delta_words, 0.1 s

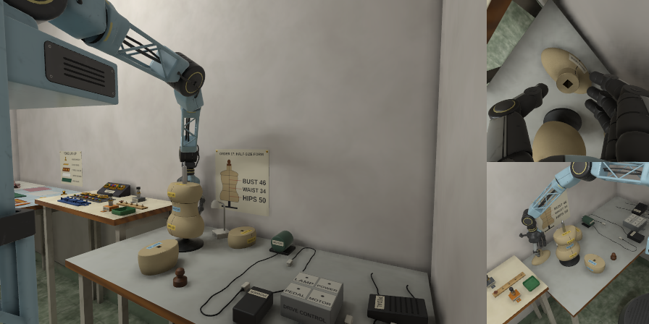R -271 315 1256, 0 100 -1, 98 1 19, 73, tips 0 -49 176, 30 47 178, 0 47 178, -30 47 178. Camera 415, 0 6 100, 100 0 0

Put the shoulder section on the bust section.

R down 22 tipaway 0 open 1t500500500i500500500m500501500r500501500
